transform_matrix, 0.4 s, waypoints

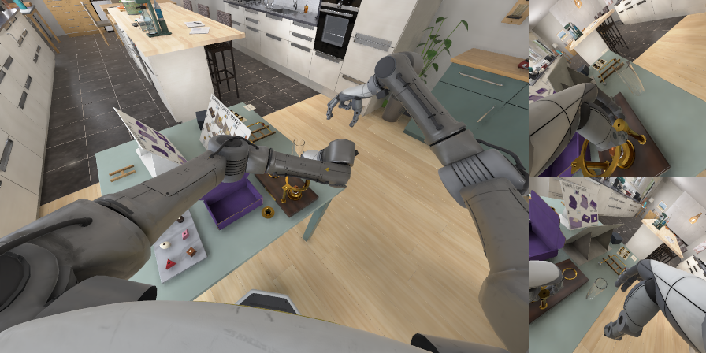R 783 -200 335, 0 0 -100, 55 84 0, 74, tips 11 6 134, 25 96 136, 7 96 135, -11 43 72. L 656 -112 153, 0 0 -100, -79 -61 0, 19, tips 15 -32 134, 26 -68 136, 6 -67 135, -10 -43 68. Base. Camera 133 7 737, 62 9 -78, 14 -99 0
right matrix: -0.836 0.548 0.003 0.783 0.548 0.836 0.003 -0.200 -0.001 0.004 -1.000 0.335; gripper: 0.074; thumb: 0.011 0.006 0.134; index: 0.025 0.096 0.136; middle: 0.007 0.096 0.135; ring: -0.011 0.043 0.072
left matrix: 0.611 -0.792 -0.001 0.656 -0.792 -0.611 0.001 -0.112 -0.002 0.000 -1.000 0.153; gripper: 0.019; thumb: 0.015 -0.032 0.134; index: 0.026 -0.068 0.136; middle: 0.006 -0.067 0.135; ring: -0.010 -0.043 0.068
base: 0.000 0.000 0.000

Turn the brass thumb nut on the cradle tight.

right matrix: -0.835 0.550 0.003 0.784 0.550 0.835 0.000 -0.199 -0.003 0.002 -1.000 0.335
left matrix: -0.164 -0.987 0.000 0.656 -0.987 0.164 0.000 -0.112 0.000 0.000 -1.000 0.154; gripper: 0.004; thumb: 0.017 -0.053 0.127; index: 0.024 -0.056 0.132; middle: 0.006 -0.059 0.132; ring: -0.010 -0.044 0.063
base: 0.000 0.000 -0.001
